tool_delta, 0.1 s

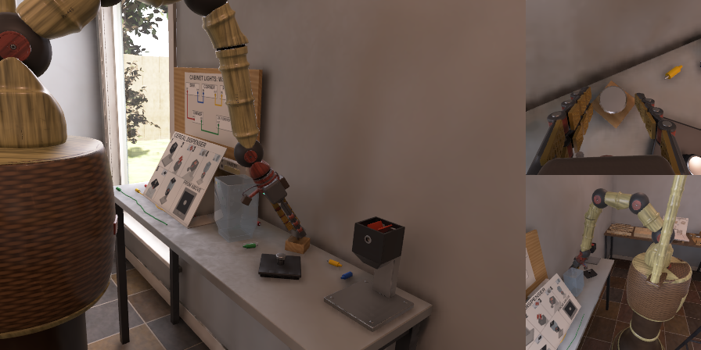R 120 437 1088, 54 83 16, 28 0 -96, 64. Camera 511, 1 25 97, 100 -5 0

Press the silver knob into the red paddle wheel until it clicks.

R500500509500500500500
